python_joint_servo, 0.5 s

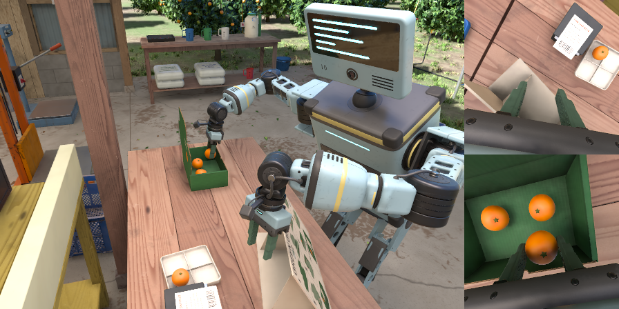R joints 103 110 -95 111 84 -63 22, 303 -613 87, 17 -6 -98, -34 -94 0, 49. L joints 128 22 -95 76 93 -87 54, 613 119 251, 17 1 -99, 1 -100 -1, 50. Torso joints 416. Base. Camera 1011 561 835, -51 -71 -48, -82 58 0
right.servo_j([1.791, 1.922, -1.657, 1.934, 1.465, -1.097, 0.383])
right.gripper.move(0.049)
left.servo_j([2.240, 0.378, -1.658, 1.324, 1.625, -1.526, 0.947])
left.gripper.move(0.050)
torso.move(0.416)
base.move(0.000, 0.000, 0.000)

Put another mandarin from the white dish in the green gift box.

right.servo_j([1.750, 1.844, -1.774, 1.852, 1.425, -0.943, 0.415])
right.gripper.move(0.069)
left.servo_j([2.241, 0.379, -1.657, 1.327, 1.625, -1.527, 0.948])
